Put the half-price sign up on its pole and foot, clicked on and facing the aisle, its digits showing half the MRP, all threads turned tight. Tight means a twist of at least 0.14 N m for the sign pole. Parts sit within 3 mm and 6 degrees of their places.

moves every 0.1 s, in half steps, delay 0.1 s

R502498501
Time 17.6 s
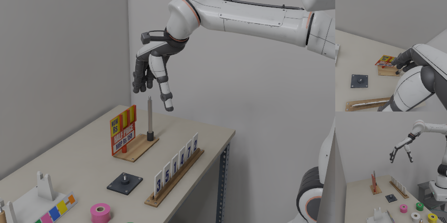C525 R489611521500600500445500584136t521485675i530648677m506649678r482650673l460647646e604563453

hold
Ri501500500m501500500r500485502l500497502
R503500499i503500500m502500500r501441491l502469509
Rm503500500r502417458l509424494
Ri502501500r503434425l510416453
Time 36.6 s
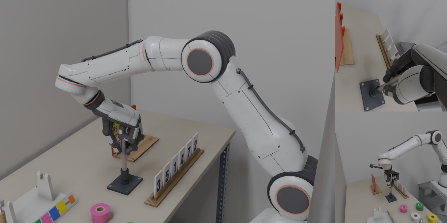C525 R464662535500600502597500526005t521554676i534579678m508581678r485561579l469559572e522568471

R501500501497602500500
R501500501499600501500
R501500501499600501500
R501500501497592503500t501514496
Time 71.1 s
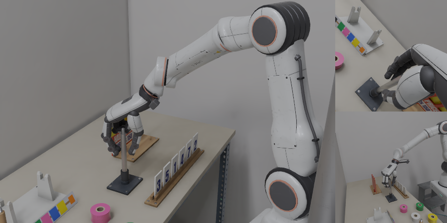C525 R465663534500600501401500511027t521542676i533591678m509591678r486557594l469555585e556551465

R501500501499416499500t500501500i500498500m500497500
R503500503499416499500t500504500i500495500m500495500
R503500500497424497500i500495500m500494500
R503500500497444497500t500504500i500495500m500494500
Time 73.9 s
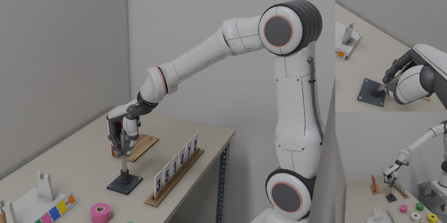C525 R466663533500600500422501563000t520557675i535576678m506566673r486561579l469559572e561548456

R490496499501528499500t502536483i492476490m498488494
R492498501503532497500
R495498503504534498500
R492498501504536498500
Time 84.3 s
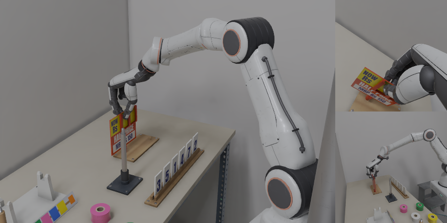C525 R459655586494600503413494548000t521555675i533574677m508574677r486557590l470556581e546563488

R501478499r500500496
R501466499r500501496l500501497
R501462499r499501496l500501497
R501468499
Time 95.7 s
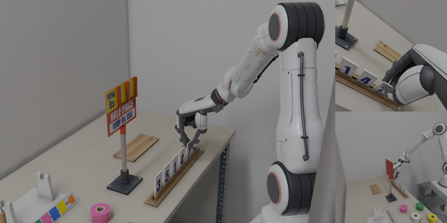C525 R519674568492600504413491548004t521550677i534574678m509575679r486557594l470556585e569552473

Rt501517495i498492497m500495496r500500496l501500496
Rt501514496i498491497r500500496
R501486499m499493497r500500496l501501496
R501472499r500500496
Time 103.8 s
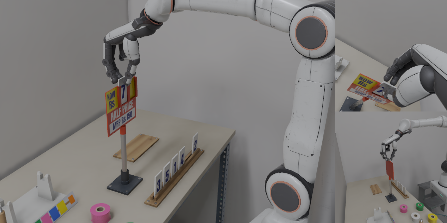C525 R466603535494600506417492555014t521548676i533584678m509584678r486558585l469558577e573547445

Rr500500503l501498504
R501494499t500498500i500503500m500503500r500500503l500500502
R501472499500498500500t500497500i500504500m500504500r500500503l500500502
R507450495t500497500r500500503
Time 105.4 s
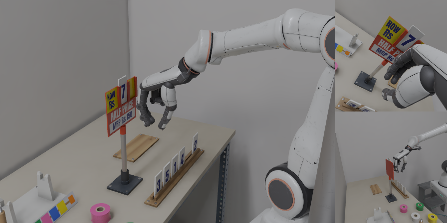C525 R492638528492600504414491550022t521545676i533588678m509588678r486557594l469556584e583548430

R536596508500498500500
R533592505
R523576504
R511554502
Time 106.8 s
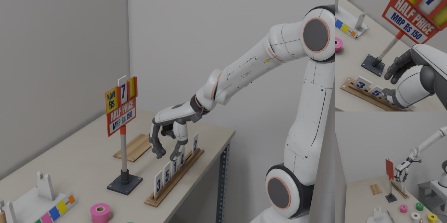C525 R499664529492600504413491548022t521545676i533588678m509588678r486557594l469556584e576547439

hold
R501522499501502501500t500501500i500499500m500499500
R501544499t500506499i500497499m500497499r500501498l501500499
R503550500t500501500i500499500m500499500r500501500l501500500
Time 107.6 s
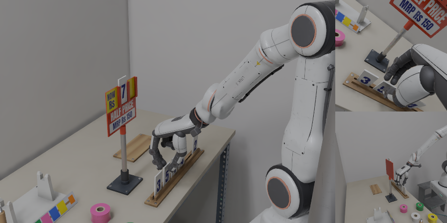C525 R499674529492600504413491548014t521550676i533585677m509585677r486557593l470556584e573547446

Rt500499501i500500501m500499501r500500501l500500501
Rt500501501i500498501m500496501r500500502
Ri500497501
Rt500504501i500494500m500494500
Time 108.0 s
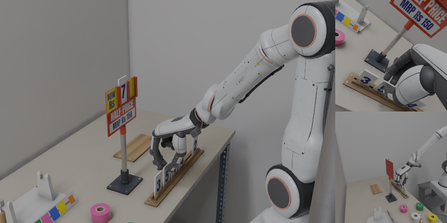C525 R499674529492600505413490548012t522551676i533584678m509583678r486557593l469555584e573547446

Rt500504500i500494500m500494500
Rt500505500i500494500m500494500
Rt500502499i500498499m500498499
Rt500507498i499498499m500497498r500500499l501500499
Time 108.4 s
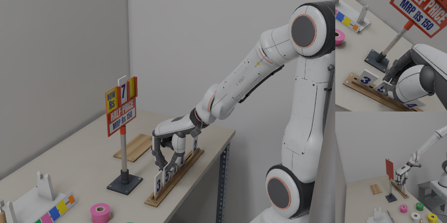C525 R499674529492600505413490548002t522554677i534577679m509577679r486557594l469555585e573547445

Rt501513496i499496498m499495497r500500496l501501496
Rt501516495i499494498m499492496
Rr500500496l501501496
R501486499t501515495i499493498m499491496r500500496l501501497
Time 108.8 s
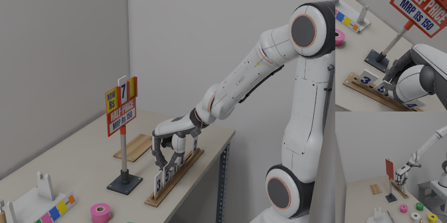C525 R499674529492600505413490548000t522556677i533576678m509577678r486557590l470556581e573547446

R500472500r500500496l501501497
R501466501r500501496l500501497
R501470499m500492496r499501496l500500497
R501482499r499501496l500501497
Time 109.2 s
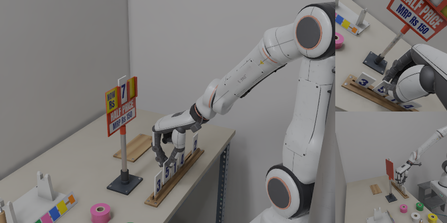C525 R499670529492600505413490548000t522556677i534576678m508576678r486558585l470558577e575547442

hold
Rr500501497l500501497
hold
R500494500r500502498
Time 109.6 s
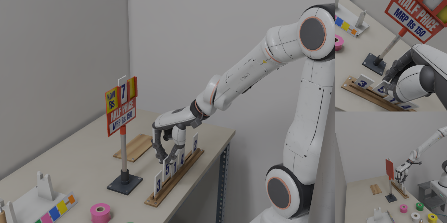C525 R499667529492600505413490548000t522556677i534576678m509576678r486559581l469559573e575547441

R500474500
R500450500
R497426503
R493412505
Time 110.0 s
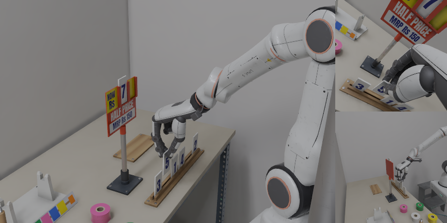C525 R499660529492600505413490548000t522556677i534576678m509576678r486560580l469559572e577547437

R485404511
R478406515499498499500
R474406517
R471406517
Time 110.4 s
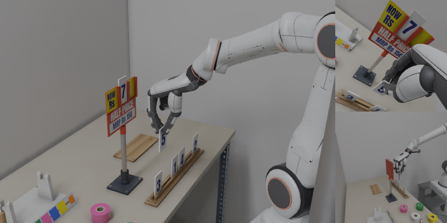C525 R495639532492600505413491548000t522556677i534576678m509576678r486560580l469559572e581548432

R471408517497498500500
R473406519
R471406520
R470406519499498499500
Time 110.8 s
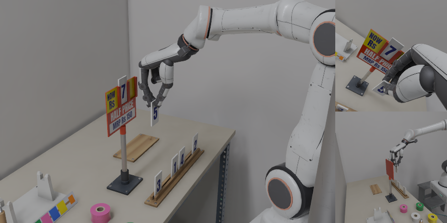C525 R489618536492600504412491547000t522556677i534576678m509576678r486560580l469559572e580548434

R468408517
R470410519
R466408520
R463410523499498501500
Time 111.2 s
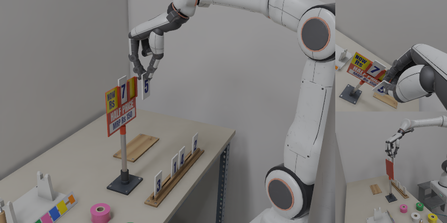C525 R482598540493600503412493547000t522556677i534576678m509576678r486560580l469559572e576547441

R458418527
R458432527500498500500
R470476516
R485514508
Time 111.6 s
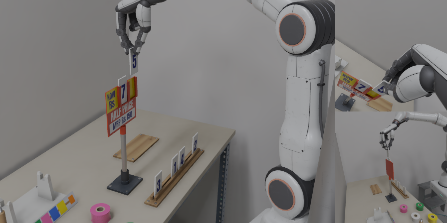C525 R473582545494600502411493546000t522556677i534576678m509576678r486560580l469559572e568547452

R499520501
R503506500
hold
hold
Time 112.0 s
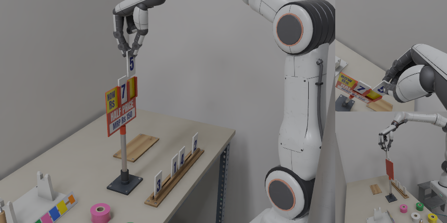C525 R472585546493600502411493546000t522556677i534576678m509576678r486560580l469559572e567547453

hold
hold
Rt502516495r499501499
R504498498
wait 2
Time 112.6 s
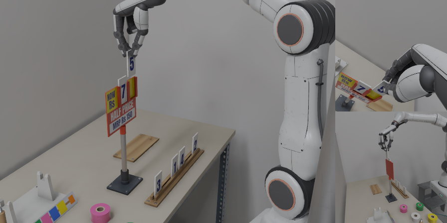C525 R472585546493600502411493546000t522556677i534576678m509576678r485561579l469559572e567547453

hold
R500506500
R499514499
R500516497
R501512499
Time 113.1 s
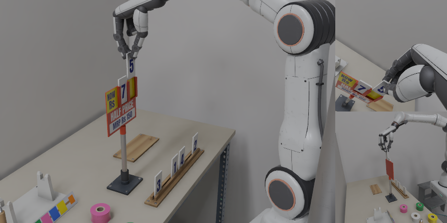C525 R472587546493600502411493546000t522556677i534576678m509576678r485561579l469559572e567547452

R503510500
R503510500
hold
R501502499
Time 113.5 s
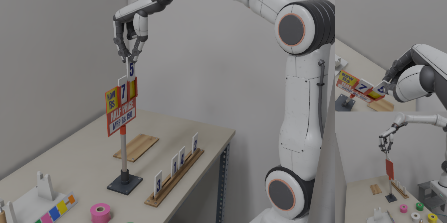C525 R472590546493600502411493546000t522556677i534576678m509576678r485561579l469559572e568547452

hold
hold
R503516500500498500500
R501536499
R501548499
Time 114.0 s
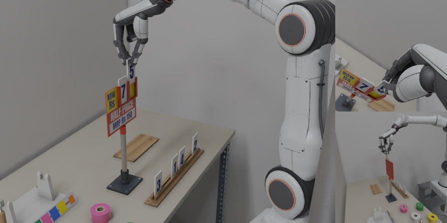C525 R472593546493600502411493545000t522556677i534576678m509576678r485561579l469559572e568547452

R501548499
R503538500
R503526500
R503512500
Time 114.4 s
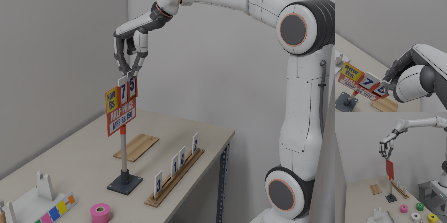C525 R471602546493600502411493545000t522556677i534576678m509576678r485561579l469559572e568547451

hold
R501500499
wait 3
Rt501508498i499497499m500496498
Rt500499500i500499500m500499500
Ri500501500m500501500
Rt500499500i500502500m500502500
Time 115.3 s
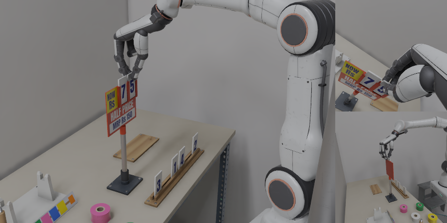C525 R471603546493600502411493545001t522554677i534576679m509577679r485561579l469559572e569547451

Rt500499500i500503500m500503500
Rt500498500i500503500m500503500
Rt500494500i500506500m500506500r500498505l501498504
Rt500496500
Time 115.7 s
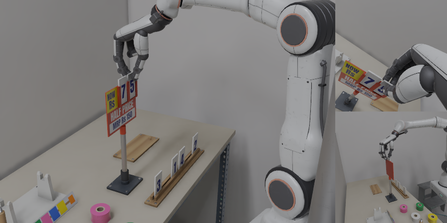C525 R471603546493600502411493545007t522552677i534580678m509580679r485561579l469559572e569547451

R503496500r500498510l501497505
Rl501498507
Rm500500499r500499506
Rr500500503l500501504
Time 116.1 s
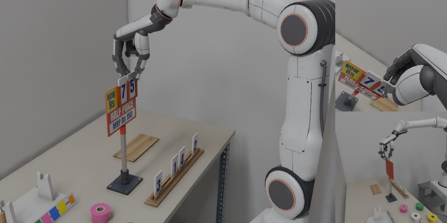C525 R472603546493600502411493545014t522549677i534584678m509584678r486558590l470555581e569547451

Rr500500503l501500502
Rl501500502
R501486499t500496499i500504499m500504500
R501466499t500490499i500510499m500510500
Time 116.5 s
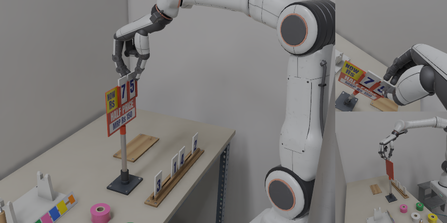C525 R472603546493600502411493545015t522549677i534585678m509584678r486558593l470555584e569547451

R513446501t500488500i500512500m500512501
R534434501m500508500
R560442502
R580462504
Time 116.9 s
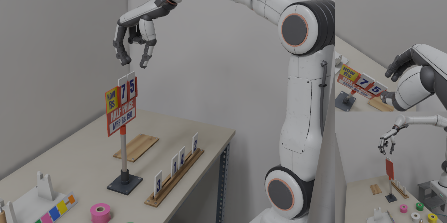C525 R476591546493600503411493545039t522537677i534597678m509597678r486558594l470555584e569547450

R577480504
R560488502
R537494501
hold
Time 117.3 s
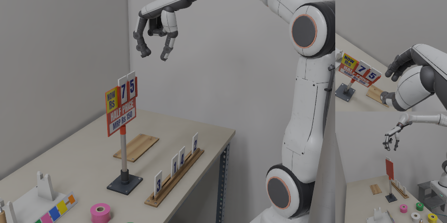C525 R491587547492600503411492545040t522536677i534597678m509597678r486558594l470555584e573547445

hold
hold
hold
hold
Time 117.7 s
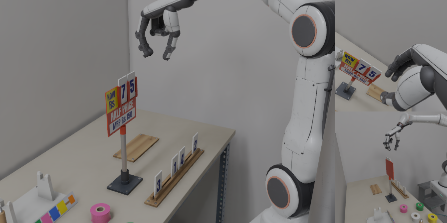C525 R492587547493600502411493545040t522536677i534597678m509597678r486558594l470555584e573547445

hold
hold
hold
hold
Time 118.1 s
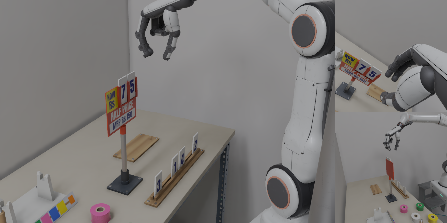C525 R492587547493600502411493545040t522536677i534597678m509597678r486558594l470555584e573547445

hold
hold
